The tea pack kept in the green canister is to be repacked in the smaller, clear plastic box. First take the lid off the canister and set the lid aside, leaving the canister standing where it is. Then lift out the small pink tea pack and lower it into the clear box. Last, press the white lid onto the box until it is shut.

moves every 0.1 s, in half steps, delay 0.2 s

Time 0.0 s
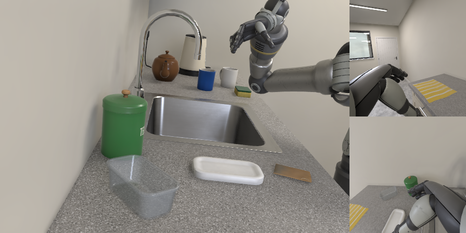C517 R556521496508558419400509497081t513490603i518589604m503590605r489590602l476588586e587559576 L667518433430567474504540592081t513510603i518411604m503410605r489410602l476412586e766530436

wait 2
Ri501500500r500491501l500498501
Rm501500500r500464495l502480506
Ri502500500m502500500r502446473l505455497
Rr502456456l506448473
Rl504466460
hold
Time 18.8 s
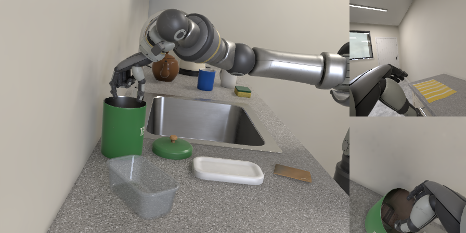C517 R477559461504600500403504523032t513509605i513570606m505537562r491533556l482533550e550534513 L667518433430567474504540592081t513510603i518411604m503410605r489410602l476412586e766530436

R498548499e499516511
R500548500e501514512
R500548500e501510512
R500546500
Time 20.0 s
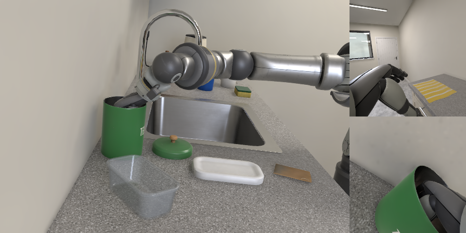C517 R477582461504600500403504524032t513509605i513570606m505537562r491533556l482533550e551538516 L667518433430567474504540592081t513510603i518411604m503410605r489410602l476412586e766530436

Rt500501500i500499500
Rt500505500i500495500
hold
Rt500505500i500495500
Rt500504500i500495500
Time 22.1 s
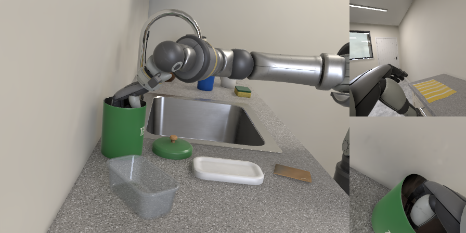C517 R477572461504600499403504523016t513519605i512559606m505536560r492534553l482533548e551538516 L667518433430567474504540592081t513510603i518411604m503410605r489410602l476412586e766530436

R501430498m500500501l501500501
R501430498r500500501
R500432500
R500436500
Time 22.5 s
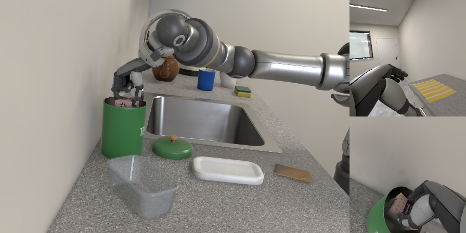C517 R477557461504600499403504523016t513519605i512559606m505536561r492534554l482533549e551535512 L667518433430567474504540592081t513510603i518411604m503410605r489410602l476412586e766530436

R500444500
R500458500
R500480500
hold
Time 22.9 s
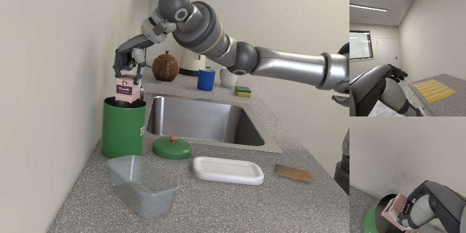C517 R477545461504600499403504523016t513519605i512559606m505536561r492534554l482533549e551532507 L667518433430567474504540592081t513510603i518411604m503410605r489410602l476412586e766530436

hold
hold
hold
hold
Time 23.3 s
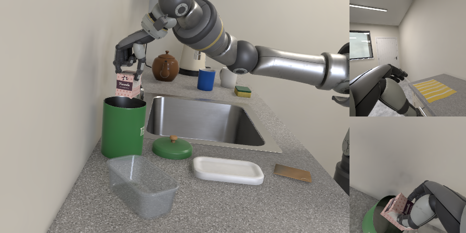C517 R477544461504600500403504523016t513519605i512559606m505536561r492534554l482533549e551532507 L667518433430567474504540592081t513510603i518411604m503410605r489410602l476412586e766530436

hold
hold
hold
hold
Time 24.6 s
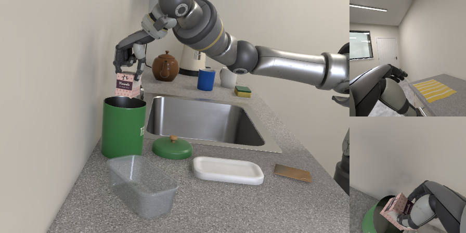C517 R477544461504600500403504523016t513519605i512559606m505536561r492534554l482533549e551532507 L667518433430567474504540592081t513510603i518411604m503410605r489410602l476412586e766530436

hold
hold
hold
hold
hold
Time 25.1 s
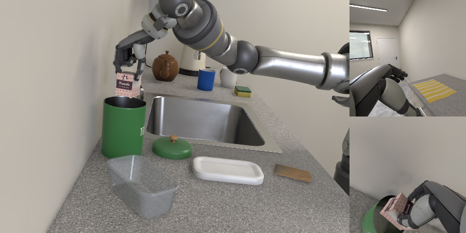C517 R477544461504600500403504523016t513519605i512559606m505536561r492534554l482533549e551532507 L667518433430567474504540592081t513510603i518411604m503410605r489410602l476412586e766530436

hold
hold
hold
hold
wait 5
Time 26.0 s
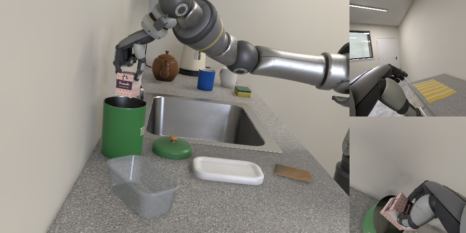C517 R477544461504600500403504523016t513519605i512559606m505536561r492534554l482533549e551532507 L667518433430567474504540592081t513510603i518411604m503410605r489410602l476412586e766530436

hold
hold
hold
hold
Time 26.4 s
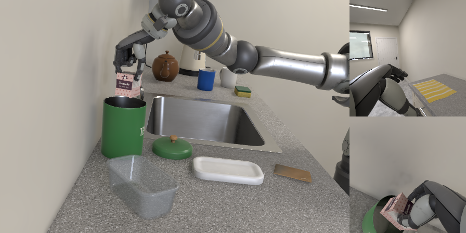C517 R477544461504600500403504523016t513519605i512559606m505536561r492534554l482533549e551532507 L667518433430567474504540592081t513510603i518411604m503410605r489410602l476412586e766530436

hold
hold
hold
hold
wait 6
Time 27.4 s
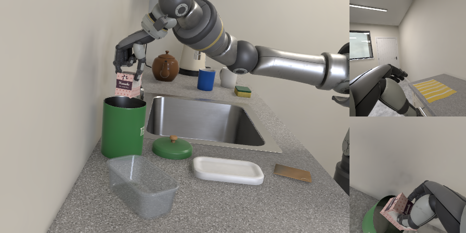C517 R477544461504600500403504523016t513519605i512559606m505536561r492534554l482533549e551532507 L667518433430567474504540592081t513510603i518411604m503410605r489410602l476412586e766530436

hold
hold
hold
hold
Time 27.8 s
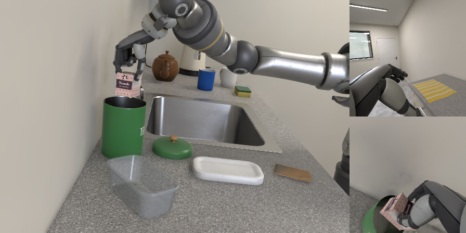C517 R477544461504600500403504523016t513519605i512559606m505536561r492534554l482533549e551532507 L667518433430567474504540592081t513510603i518411604m503410605r489410602l476412586e766530436

hold
hold
hold
hold
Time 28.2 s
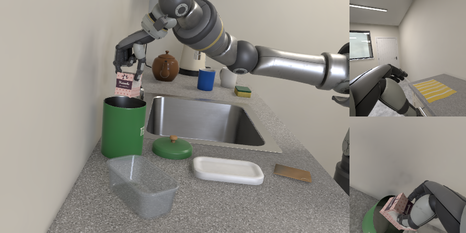C517 R477544461504600500403504523016t513519605i512559606m505536561r492534554l482533549e551532507 L667518433430567474504540592081t513510603i518411604m503410605r489410602l476412586e766530436

hold
hold
hold
hold
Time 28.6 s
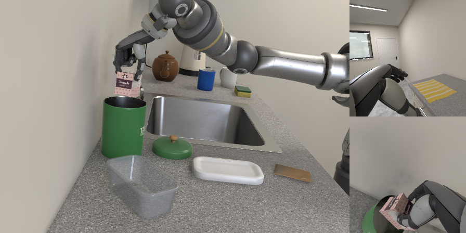C517 R477544461504600500403504523016t513519605i512559606m505536561r492534554l482533549e551532507 L667518433430567474504540592081t513510603i518411604m503410605r489410602l476412586e766530436

hold
hold
hold
hold
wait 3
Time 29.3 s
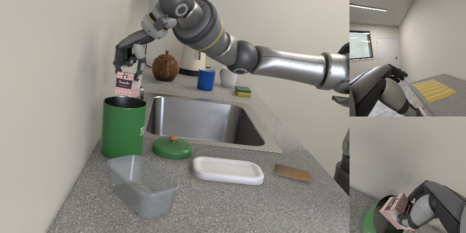C517 R477544461504600500403504523016t513519605i512559606m505536561r492534554l482533549e551532507 L667518433430567474504540592081t513510603i518411604m503410605r489410602l476412586e766530436

hold
hold
hold
hold
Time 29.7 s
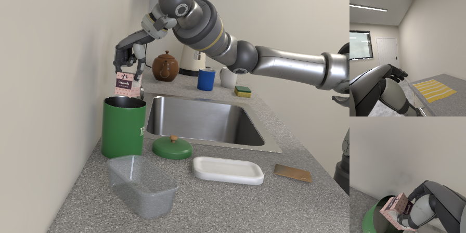C517 R477544461504600500403504523016t513519605i512559606m505536561r492534554l482533549e551532507 L667518433430567474504540592081t513510603i518411604m503410605r489410602l476412586e766530436

hold
hold
hold
hold
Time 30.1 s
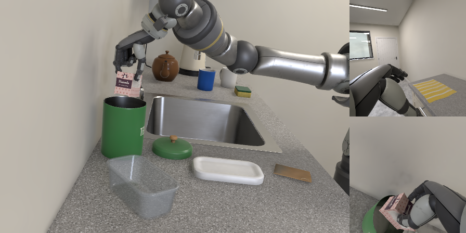C517 R477544461504600500403504523016t513519605i512559606m505536561r492534554l482533549e551532507 L667518433430567474504540592081t513510603i518411604m503410605r489410602l476412586e766530436

hold
hold
hold
R504498484499494502500
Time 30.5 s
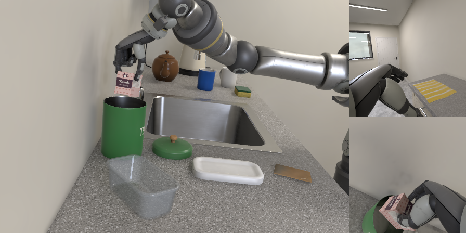C517 R477544461504600500403504523016t513519605i513559606m505536561r492534554l482533549e551532507 L667518433430567474504540592081t513510603i518411604m503410605r489410602l476412586e766530436

R509498466499484502500
R515498447500476500500
R520496433500470500500
R522496425499466502500
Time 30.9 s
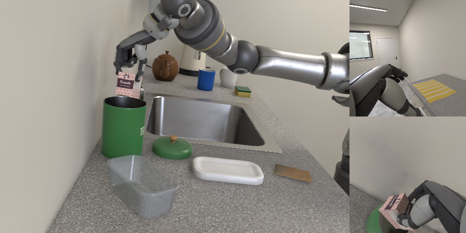C517 R479544455503600500401503513016t513519605i513559606m505536561r492534554l482533549e551531505 L667518433430567474504540592081t513510603i518411604m503410605r489410602l476412586e766530436

R524498422499464502500
R524502422499464502500
R522508421499464502500
R520518424499464502500
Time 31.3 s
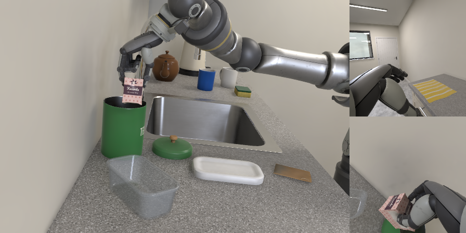C517 R484544438502600500401502487016t513519605i513559606m505536561r492534554l482533549e552528500 L667518433430567474504540592081t513510603i518411604m503410605r489410602l476412586e766530436

R521526427499462502500
R522536430499462502500
R520540433499464502500
R518542437500466500500
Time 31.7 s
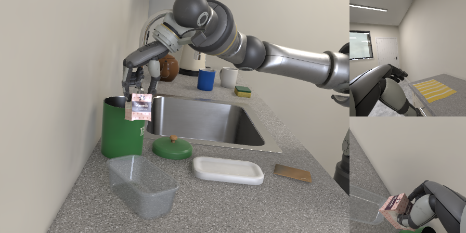C517 R488549422501600500408501461016t513519605i513559606m505536561r492534554l482533549e553527494 L667518433430567474504540592081t513510603i518411604m503410605r489410602l476412586e766530436

R518540441498468499500
R515534451497476501500
R510524464499486502500
R506512480500492500500
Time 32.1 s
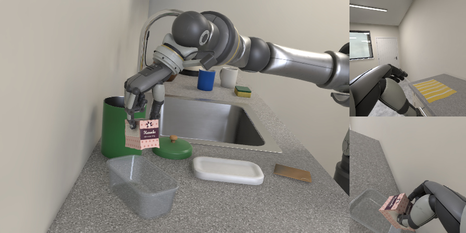C517 R492558410500600500419500441015t513519605i513559606m505536561r492534554l482533549e554527488 L667518433430567474504540592081t513510603i518411604m503410605r489410602l476412586e766530436

R501504494
hold
hold
hold
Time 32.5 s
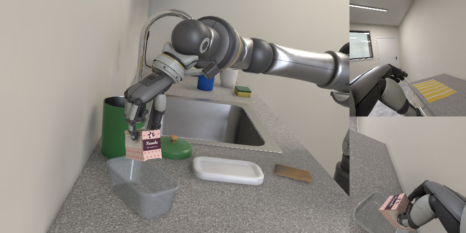C517 R492559407500600500421500438015t513519605i513559606m505536561r492534554l482533549e555527486 L667518433430567474504540592081t513510603i518411604m503410605r489410602l476412586e766530436

hold
hold
hold
hold
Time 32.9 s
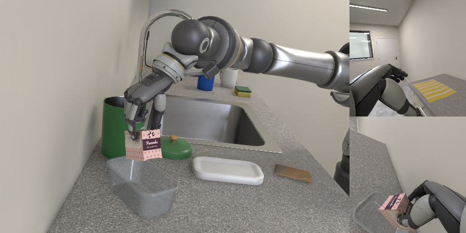C517 R492559407500600500421500438015t513519605i513558606m505536561r492534554l482533549e555527486 L667518433430567474504540592081t513510603i518411604m503410605r489410602l476412586e766530436

hold
hold
hold
R504518500
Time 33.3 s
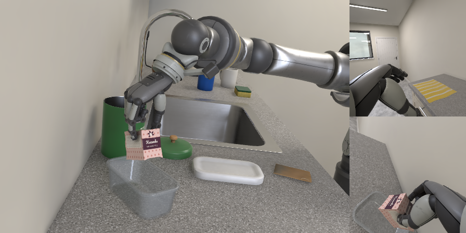C517 R492559407500600500421500438016t513519605i513559606m505536561r492534554l482533549e555527486 L667518433430567474504540592081t513510603i518411604m503410605r489410602l476412586e766530436

R507538499500502500500
R506550501
R504552502e496506512
R502554501e499502506
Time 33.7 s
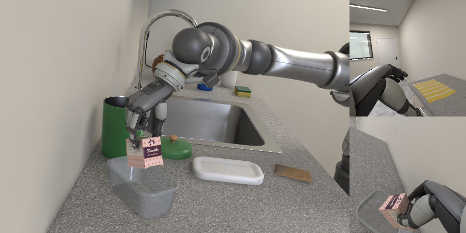C517 R493566407500600500421500439016t513519605i513559606m505536561r492534554l482533549e554529488 L667518433430567474504540592081t513510603i518411604m503410605r489410602l476412586e766530436

R500550500e501502503
R501544498e501502498
R501536498e499504497
R500526500
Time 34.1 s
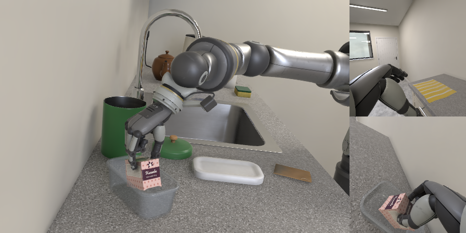C517 R494577407500600500421500439016t513519605i513559606m505536561r492534554l482533549e554530488 L667518433430567474504539592081t513510603i518411604m503410605r489410602l476412586e766530436

R499520502
R500510500
hold
Rt500500499i500500499m500501501
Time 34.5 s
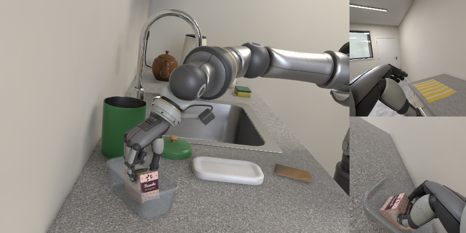C517 R494581407500600500421500439016t513519605i513559606m505536561r492534554l482533549e554530488 L667518433430567474504540592081t513510603i518411604m503410605r489410602l476412586e766530436

Rt500497500i500504500r500500501
Rt500495500i500506500m500500502l500499501
Rt500495500i500506500m500500501
Ri500503500
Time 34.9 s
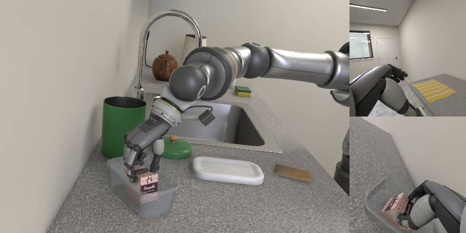C517 R494581407500600500421500439020t513517604i513562606m505537562r492534555l482533549e554530488 L667518433430567474504540592081t513510603i518411604m503410605r489410602l476412586e766530436

hold
hold
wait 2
R500480500t500497500i500503500
R500458500t500494500i500506500
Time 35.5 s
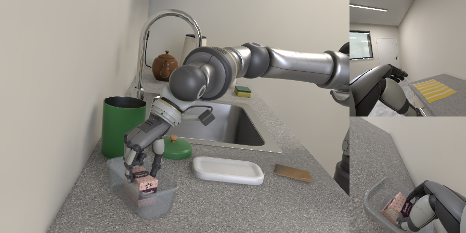C517 R494581407500600500421500439025t513513604i513565606m505536562r492534555l482532550e554530488 L667518433430567474504540592081t513510603i518411604m503410605r489410602l476412586e766530436

R505434503500494500500t500491500i500509500
R511422508500486500500t500489500i500511500
R528424524500476500500t500488500i500511500
R546434541500468500500t500488500i500511499
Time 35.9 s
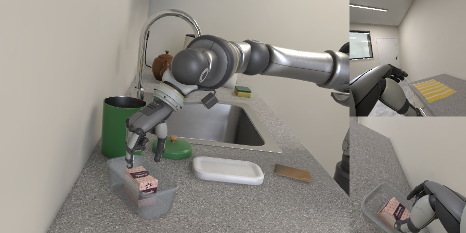C517 R495569408500600500424500435038t512505604i512574606m505536562r492534555l482532550e554528490 L667518433430567474504540592081t513510603i518411604m503410605r489410602l476412586e766530436

R561454551500462500500t500489499i500510498
R572474556500462500500t500492498i500508498
R576492561500462500500t500496499
R576498561501462498500
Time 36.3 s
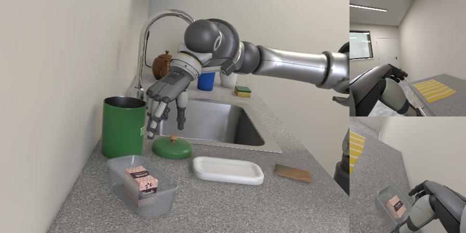C517 R507558418500600500443499418058t512491604i512587604m505536562r492534555l482532550e551534507 L667518433430567474504540592081t513510603i518411604m503410605r489410602l476412586e766530436

R577504564501462498500
R578508562501462498500e510546566
R576514561501462498500
R575520558503462499500
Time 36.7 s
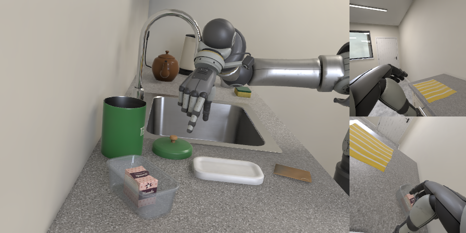C517 R523559431499600499468499405061t512489603i512589603m505536562r492534555l482532550e552546522 L667518433430567474504540592081t513510603i518411604m503410605r489410602l476412586e766530436

R568530555501464498500
R559538547501468498500
R545536535501476498500
R532530524501486498500
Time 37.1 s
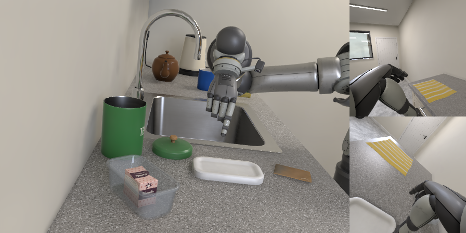C517 R538564443499600500494500400061t512490603i512589603m505536562r492534555l482532550e556556533 L667518433430567474504540592081t513510603i518411604m503410605r489410602l476412586e766530436

R517518511
R504508505
hold
hold
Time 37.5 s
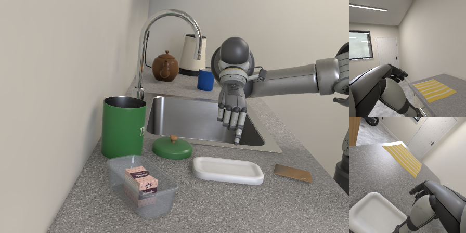C517 R542568446500600500500500400061t512490603i512589603m505536562r492534555l482532550e558559537 L667518433430567474504540592081t513510603i518411604m503410605r489410602l476412586e766530436

hold
Rt500497499i501503499m500501504r500500501
Rt501491496i502511495m499509519r499501513l500500505
Rt500484491i504513492m498538534r498520535l499506525
Rt500483488i505519487m498566526r497556538l495535537
Rt499488490i503512490m499565509r499573519l490566520
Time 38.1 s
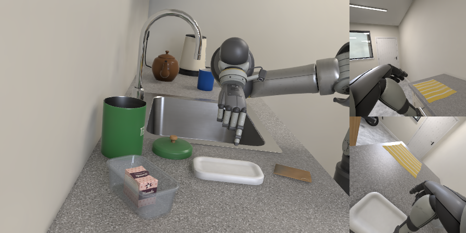C517 R542569446500600500500500400071t513484601i514596601m504540574r491534563l482532553e558559537 L667518433430567474504540592081t513510603i518411604m503410605r489410602l476412586e766530436

Rt499494493m500542494r500558499l492566496
Rr501524493
Rt501499498r500510494l501515487
R500502500t501501501i500498502m500498502r500500501l503499502
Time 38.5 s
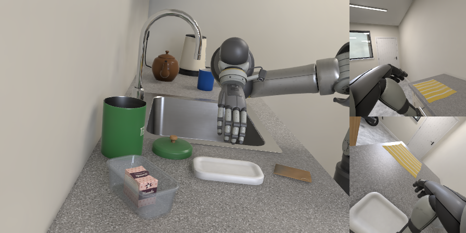C517 R542569446500600500500500400081t512470590i517610590m503608592r490605591l473597578e558559537 L667518433430567474504540592081t513510603i518411604m503410605r489410602l476412586e766530436

R503518504t501504505i500494505m500494505r500497503l503494506
R503536506t500508507i500491507m500490507r500492506l502495506
R504550509t500510508i500494504m500495504r500495504l501497503
R506556510i500495504m500495504r500496503l500498502
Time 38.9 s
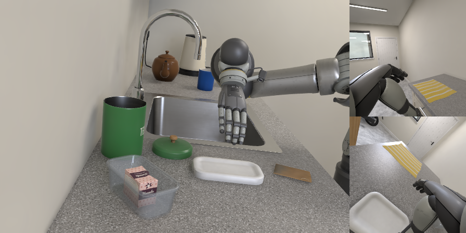C517 R543571447500600500500500400081t513472592i517606593m503606595r490606592l476599577e559560539 L667518433430567474504540592081t513510603i518411604m503410605r489410602l476412586e766530436

R506560510t500502502i500499500m500501500r500497503
R503558506t500501499i500495502m500497501e513512518
R501550503t500496497i500498502m500497502e509506516
R499540502t500500499i500498502m500497502r500499500
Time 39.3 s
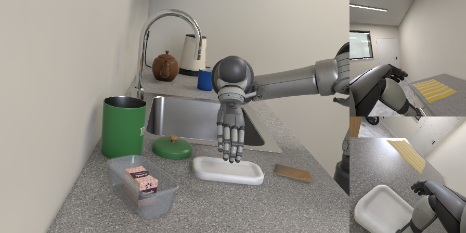C517 R544583449500600500500500400081t513480598i517601597m503602598r490600596l476597579e563564543 L667518433430567474504540592081t513510603i518411604m503410605r489410602l476412586e766530436

R500530500t500504502i500501499m500499500
R500522500t500514506i500496501m500497500
R500512500t500501501i501500500m499500500
R500504500t500501501i500498502m500499501
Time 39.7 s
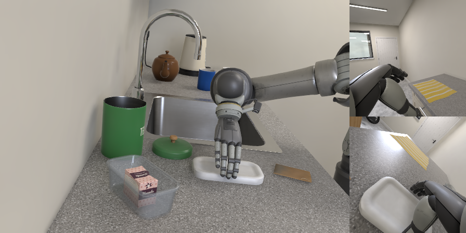C517 R544591449500600500500500400081t513481598i517598598m504599600r490599597l476597579e564566545 L667518433430567474504540592081t513510603i518411604m503410605r489410602l476412586e766530436

Rt500505502i500496502m500498501r500497502l500498502
Rt500514505i500491504m500495502l500497503
Rt500497499i500501500m500500501r500500501l500499501
Rt500497499i500501500m500502500r500498501l500497502
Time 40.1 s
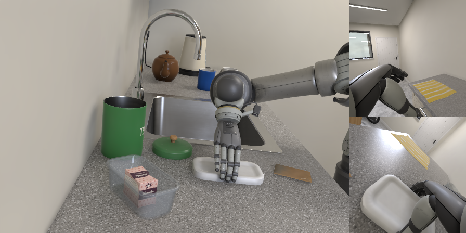C517 R544592449500600500500500400081t513486601i517595600m503597600r490598598l476596580e564566545 L667518433430567474504540592081t513510603i518411604m503410605r489410602l476412586e766530436

Rt500505501i500496501m500499500r500496502l500496503
Rt500517504i500490503m500495501
Rt501521505i500489504m500493502r500496502l500497502
Rt501519504
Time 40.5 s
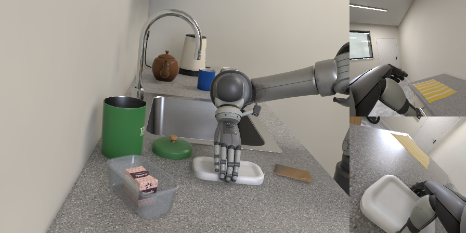C517 R544592449500600500500500400081t512487601i518595600m503596601r490595599l476592583e564566545 L667518433430567474504540592081t513510603i518411604m503410605r489410602l476412586e766530436

Rr500496501
Rt499518503i500489503r500495501
hold
Rr500497501
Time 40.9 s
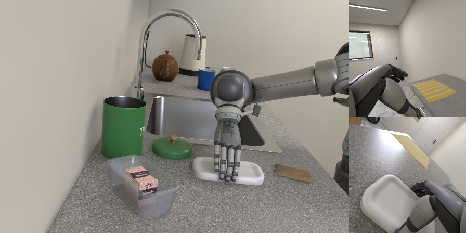C517 R544592449500600500500500400081t514489602i518595601m503595602r490594600l476589584e564566545 L667518433430567474504540592081t513510603i518411604m503410605r489410602l476412586e766530436

hold
hold
R500484500
R498464499
R496442495
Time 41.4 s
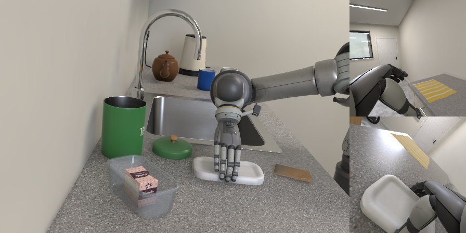C517 R544592449500600500500500400081t513489602i518594600m503595602r490595600l476589584e564566544 L667518433430567474504540592081t513510603i518411604m503410605r489410602l476412586e766530436

R491432491
R488432489
R488442489t498517502i500488504r501496501
R490466493
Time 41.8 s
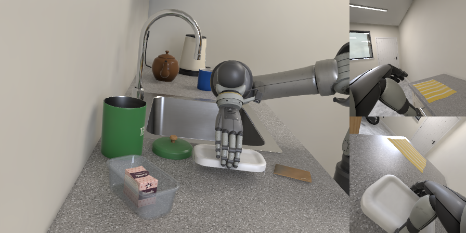C517 R542579448500600500500500400081t513489602i518595600m503595602r490595600l476589584e560562540 L667518433430567474504540592081t513510603i518411604m503410605r489410602l476412586e766530436

hold
hold
Rt497515502m501494501
R498498499
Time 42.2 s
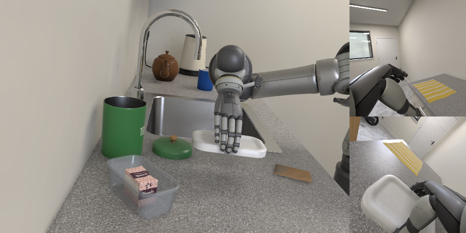C517 R541573447500600500500500400081t513490603i518596600m503596602r490595599l476589584e559560538 L667518433430567474504540592081t513510603i518411604m503410605r489410602l476412586e766530436

R487492491500506500500
R470484480500516500500
R452474470500526500500
R441466462500532500500
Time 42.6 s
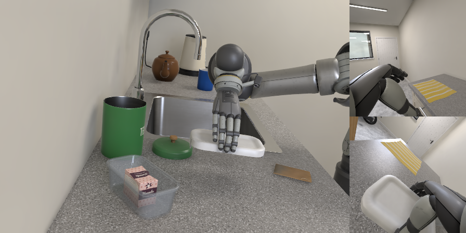C517 R538572445500600500494500400081t512489602i518595600m504595602r490595599l476589584e558559536 L667518433430567474504540592081t513510603i518411604m503410605r489410602l476412586e766530436

R435464456500534500500
R431466454499536502500
R429470455499536502500t500515502m500494501r500495502
R427474454500536500500
